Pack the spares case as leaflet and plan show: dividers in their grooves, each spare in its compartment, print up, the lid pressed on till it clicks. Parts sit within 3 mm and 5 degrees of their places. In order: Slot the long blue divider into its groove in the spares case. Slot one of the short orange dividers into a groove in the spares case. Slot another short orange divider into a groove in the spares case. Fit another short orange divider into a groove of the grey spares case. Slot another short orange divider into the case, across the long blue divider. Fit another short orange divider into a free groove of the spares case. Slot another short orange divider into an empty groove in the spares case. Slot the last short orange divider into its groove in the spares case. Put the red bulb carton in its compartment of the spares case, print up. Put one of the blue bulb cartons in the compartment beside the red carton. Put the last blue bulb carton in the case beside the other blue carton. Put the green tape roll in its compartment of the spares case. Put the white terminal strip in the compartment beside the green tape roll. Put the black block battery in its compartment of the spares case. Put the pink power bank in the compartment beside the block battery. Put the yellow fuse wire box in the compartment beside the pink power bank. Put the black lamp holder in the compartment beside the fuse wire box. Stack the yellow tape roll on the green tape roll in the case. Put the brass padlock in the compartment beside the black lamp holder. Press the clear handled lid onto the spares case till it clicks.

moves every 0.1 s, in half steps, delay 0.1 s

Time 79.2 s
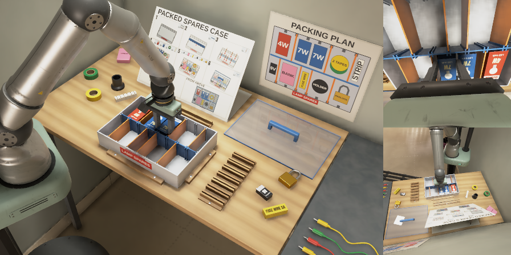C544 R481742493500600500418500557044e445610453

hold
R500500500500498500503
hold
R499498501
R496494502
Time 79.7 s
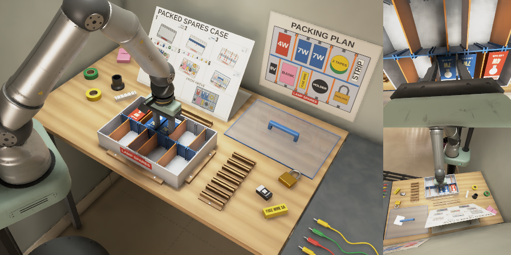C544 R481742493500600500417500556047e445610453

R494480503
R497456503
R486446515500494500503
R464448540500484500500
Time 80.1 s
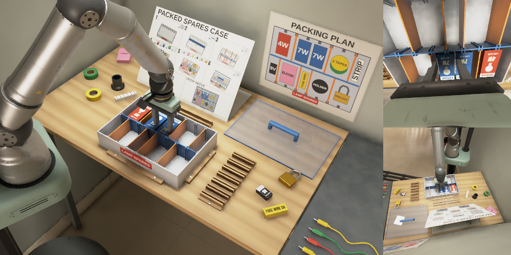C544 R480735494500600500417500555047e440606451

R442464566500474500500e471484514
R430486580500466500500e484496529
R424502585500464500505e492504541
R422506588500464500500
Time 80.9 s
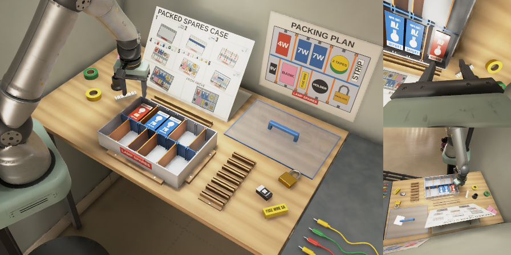C544 R452730526500600500401500512059e433606466

R420506587500462500503
R422504588501462501500
R422504588501464501503
R422504588500464500500
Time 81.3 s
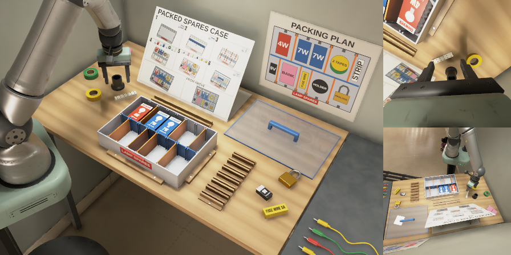C544 R432731548500600500402500480068e431613483

R422504588500462500503e491540563
R422504588500464500500e489544563
R423506587500464500504
R422508586500464500500
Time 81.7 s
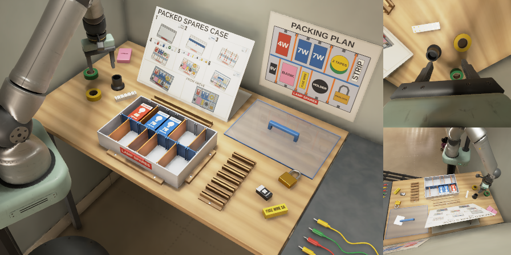C544 R417732566500600499410500457071e429620494

R434522575501468501500
R453546554503476500500
R473554529503488500500
R489546512
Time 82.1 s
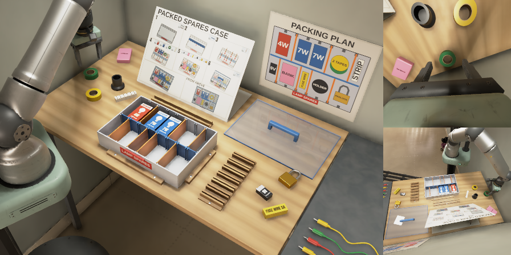C544 R403737582500600499423500437075e424632507

R500530503500500500500
hold
hold
hold
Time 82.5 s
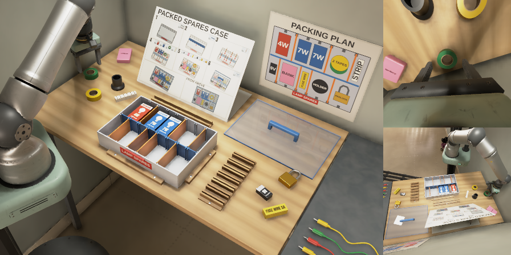C544 R401745583500600499424500435075e423636511

hold
R500520500
R499538499
R499542501
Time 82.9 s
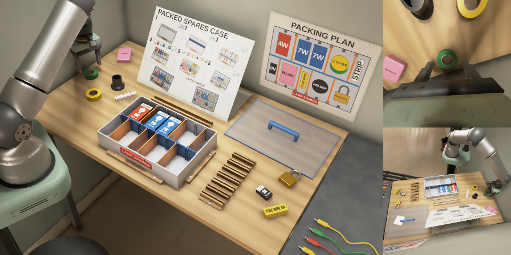C544 R401746583500600500424500435075e423637511

R499534501500500500492
R500522500
R500510500500500500460
R500502500500500500460
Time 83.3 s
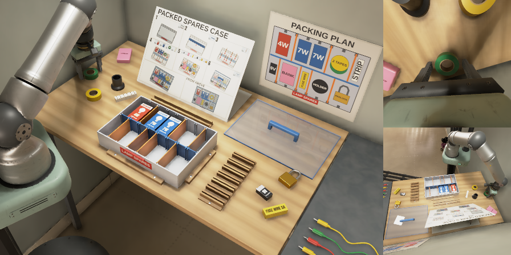C544 R401754583500600499424500435075e423641514

R500500500500500500460
R500500500500500500490
R500496500500500500490
R500484500500500500490
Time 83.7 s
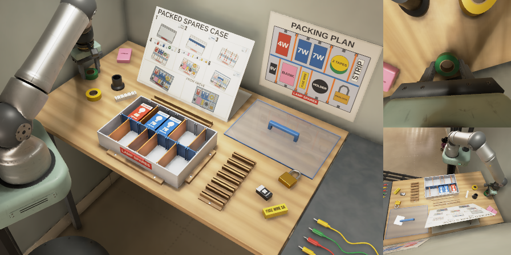C544 R401754583500600499424500435056e423641514

R500470500
R500452500e506476481
R504436496
R520422481500498500500
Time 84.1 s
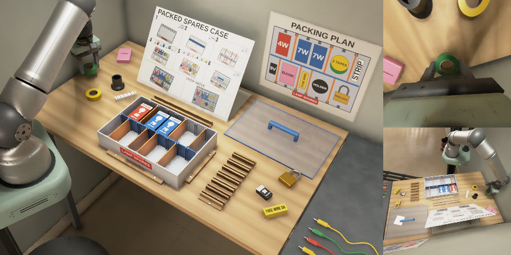C544 R401745583500600500424500435056e423638512

R538422464500496500500
R561448442500494500500
R577482424500494500500
R586498418499494501500
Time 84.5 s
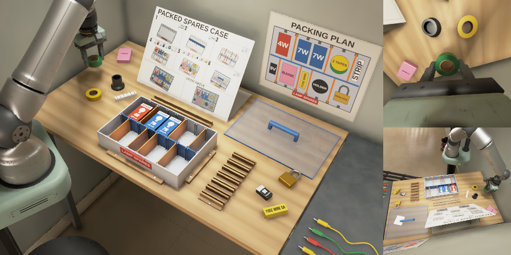C544 R412732573500600500426501433056e428626501

R586500418499494501500e548474433
R586502418500494500500e544476432
R586502418500494500500e535478432
R584500417499494499500e532480432
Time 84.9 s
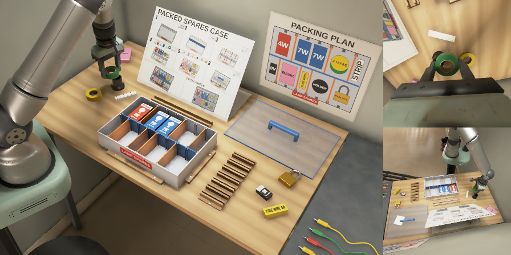C544 R431732555500600500429500429056e437619485

R586500418499494499500e530484432
R586500418500492500500
R584500420500492500500
R584500417500494500500
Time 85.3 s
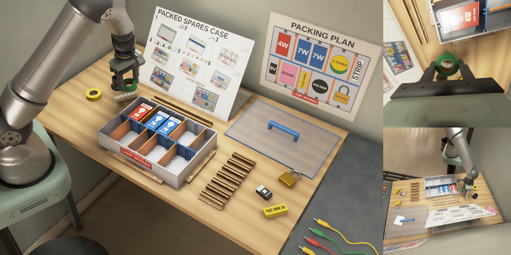C544 R449732537500600501433500425056e444615470

R586502418500494500500
R586502418499494501500
R584500420497494500500
R584500420499494499500
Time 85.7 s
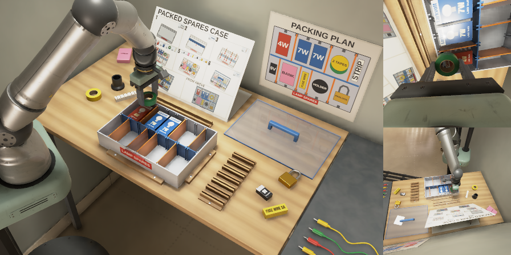C544 R468733519499600500437500422056e449614455

R586500418501494499500e521508433
R586500418500494500500
R584502420500494500500
R576504429500494500500
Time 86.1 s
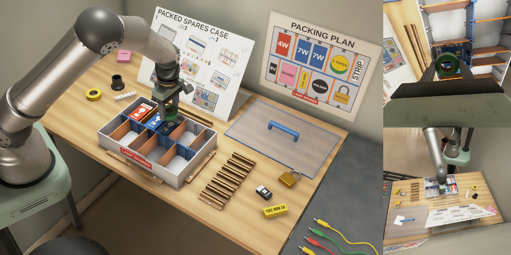C544 R489733498500600500441500419056e454617438

R567506436499496499500
R543514456499496499500
R523518478
R510512493
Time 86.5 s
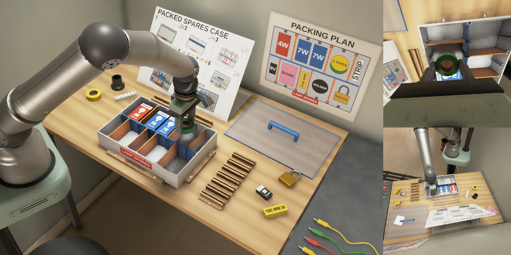C544 R500735488500600500444500417056e457620432

hold
R500500500
hold
R500504500
R500520500
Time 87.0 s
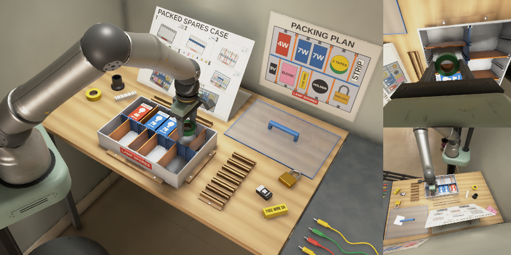C544 R500736488500600500444500417056e458621432

R500538500
R500554500
R500562500
R500554500
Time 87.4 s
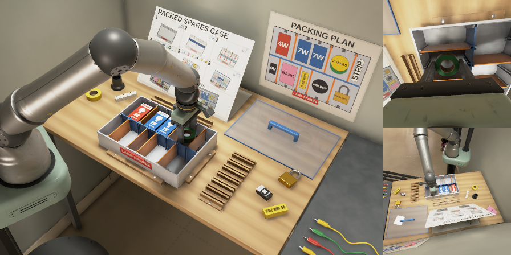C544 R500746488500600500444500417056e461625433

R500538500
R500520500
hold
hold
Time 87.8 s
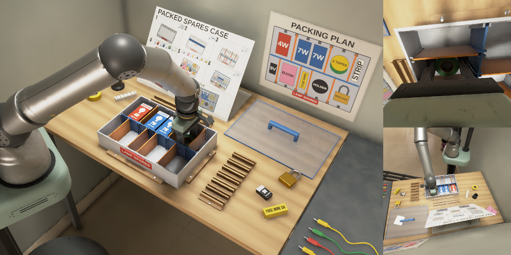C544 R500753488500600500444500417056e464629436

R500500500500500500510
R500500500500500500505e502504491
Re502504491
hold
hold
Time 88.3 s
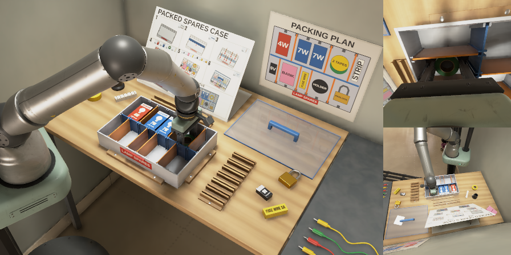C544 R500753488500600500444500417061e465630435

hold
R499496499
R499478499
R500452500
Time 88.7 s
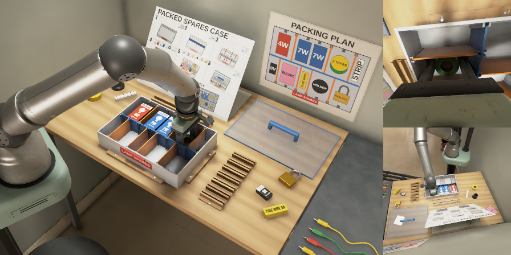C544 R500752488500600500444500417061e465630435

R501420501
R496402504501504501497
R470416524503526497500
R443446548504550496497
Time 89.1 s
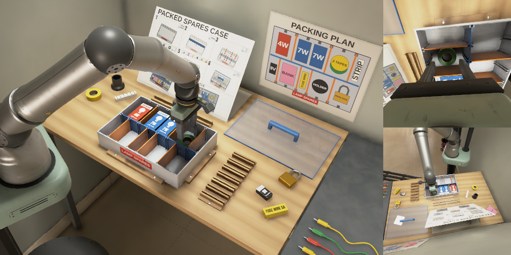C544 R499734489501600500440501420058e454617433

R425476567505566494500
R421496569507572493496
R417504570508574494500
R417504570510574495497
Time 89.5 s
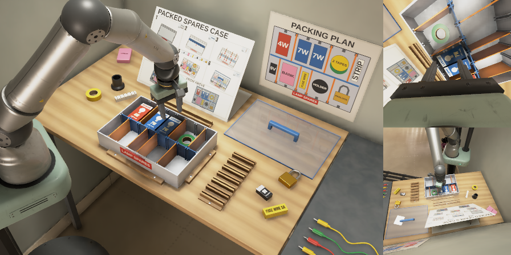C544 R482730503507600503409508458051e442608448

R417504570513574495500
R417504570513574495496
R417506570514574497500
R420506570515574498497e443492565
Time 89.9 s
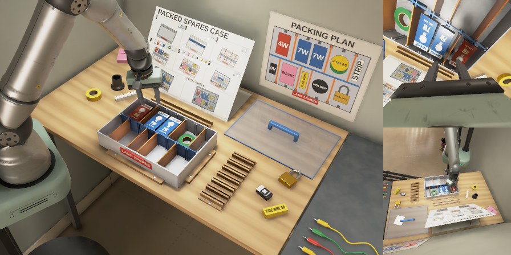C544 R466730517513599506401512508044e432604460

R418504569515574498500
R417504570518574498496
R415506572520572499500
R419512567520568499500
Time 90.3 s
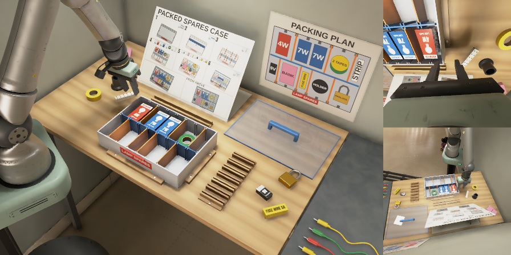C544 R448732532520598510421510561037e418602475

R437534554517554499500
R456554539511538500500
R480552519506520500500
R493538505
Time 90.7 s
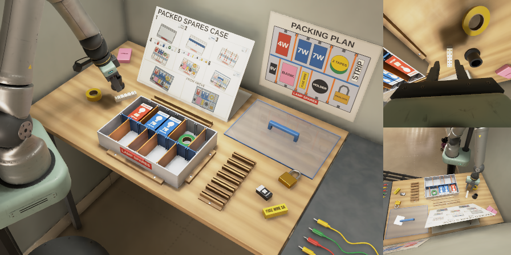C544 R434739544525596512453501588037e405607490

R499520499501500501500
R500508500
R500502500500500500500
hold
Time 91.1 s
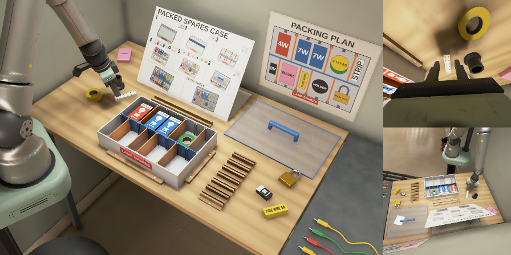C544 R433744545524596512455500589037e403610495

R500502500
R500514500
R500528500
R500532500
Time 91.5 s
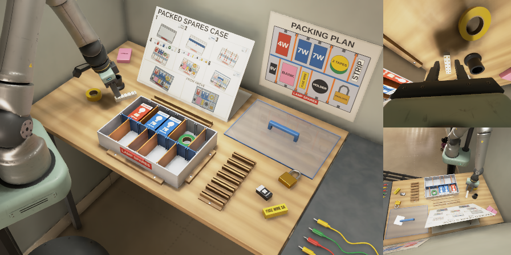C544 R433746545525596512455500589037e403612497

R500528500500500500490
R500518500
R500508500500500500473
hold
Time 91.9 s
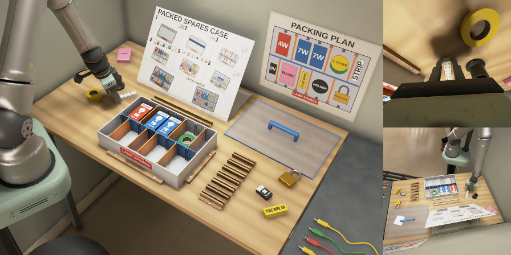C544 R433752545525596512455500589027e402614501

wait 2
R501498501
R501486501
R500470500
R499452499
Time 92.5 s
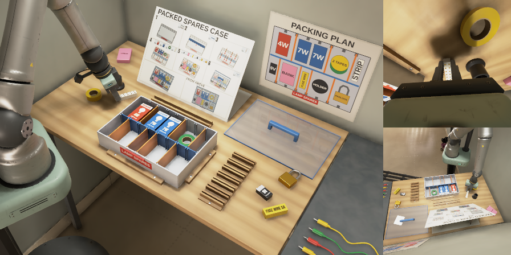C544 R434750545525596512455500589017e402614500

R503436497
R520420481499496501500
R542418460496492504500
R567446436495488506500
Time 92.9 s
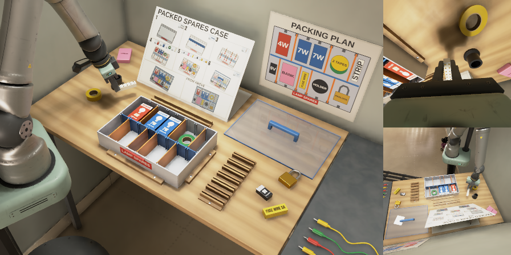C544 R436734542524596512453500588017e407603483

R583478421492486506500
R588494415490484507500e565494438
R588496415492482506500
R591496415493482507500
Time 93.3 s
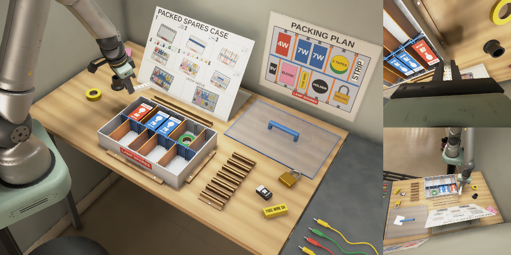C544 R452729527518598509445503583017e417600472

R590496414493484507500
R592496414493484507500
R590494414493482507500
R590494414493482507500
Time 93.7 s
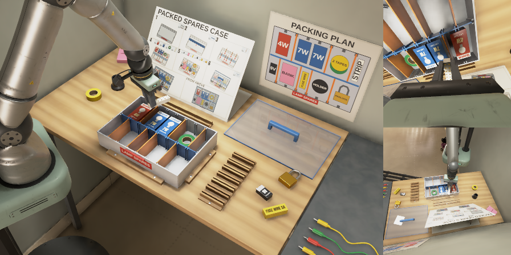C544 R474728506511599506433503574017e431602455

R588494415495482506500
R590496417495482506500
R590496417493484507500e549528447
R583498421493484507500
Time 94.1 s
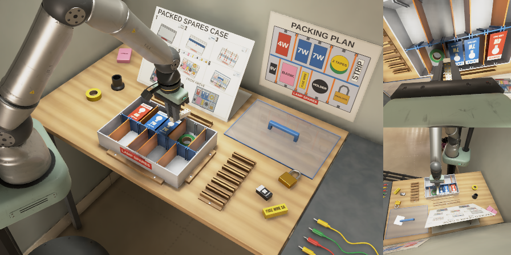C544 R492727489506600503424502565017e439605446

R572502430496486504500
R549510453497490503500
R527518473
R511512491499498501500
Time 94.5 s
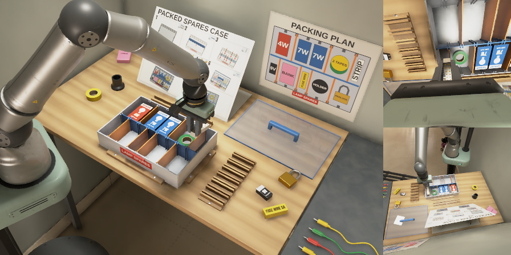C544 R507728474501600500418500557017e448611437

R503504497
R500500500
hold
R500502500
R500516500
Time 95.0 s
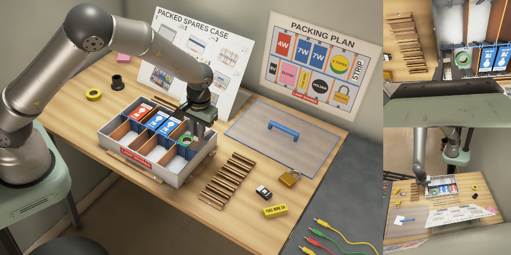C544 R508729473500600500417500556017e449612437

R501534501
R500542503
R500540503
R500532500
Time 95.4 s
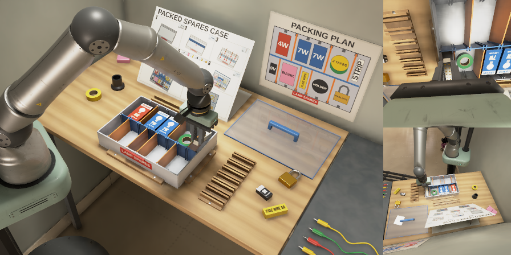C544 R508735473500600500417500556017e452615438

R501524499
R500522500
R499522501
R500522500
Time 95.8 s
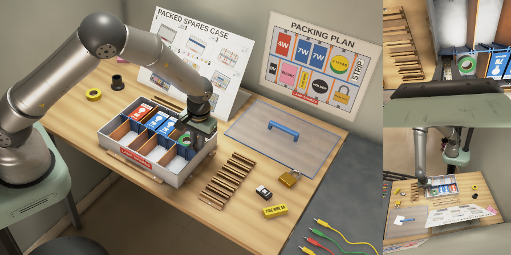C544 R509742473500600500417500556017e456619439

R500520500
R500512500
hold
hold
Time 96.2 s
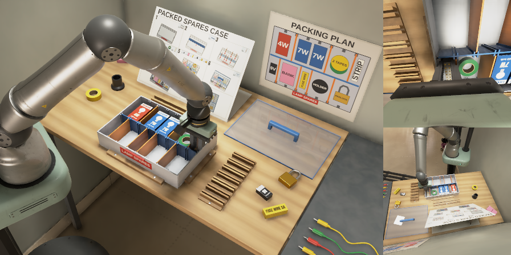C544 R508746474500600500417500556017e457620440

hold
R500500500500500500510
R500500500500500500503
R500500500500500500490
R500500500500500500493
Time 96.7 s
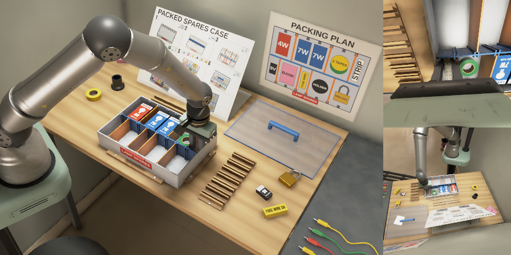C544 R508746474500600500417500556010e457620440

hold
hold
R500492500
R500480500
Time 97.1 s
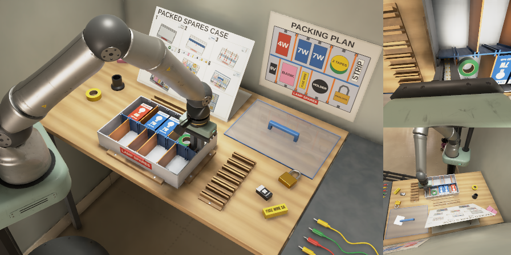C544 R508746474500600500417500556013e457620440

R500460500
R500442500
R516438488500502500508
R547448467500506500500
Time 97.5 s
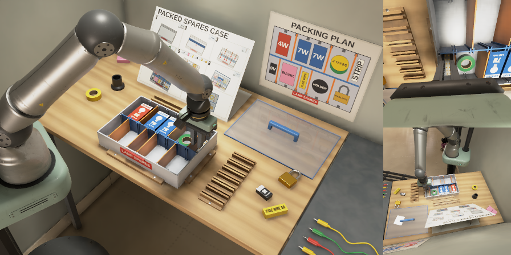C544 R508737473500600500418500557013e453616439

R571468449500510500510
R585490440500512500500
R591504437500512500510e544548467
R592510435500512500500
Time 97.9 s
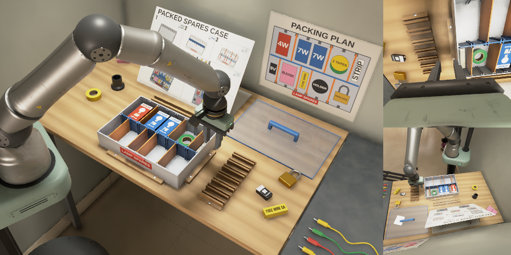C544 R525730462500600500422500563041e458621431

R592508435500512500511
R592508435500512500500
R591510437501512499509
R588514437500512497500
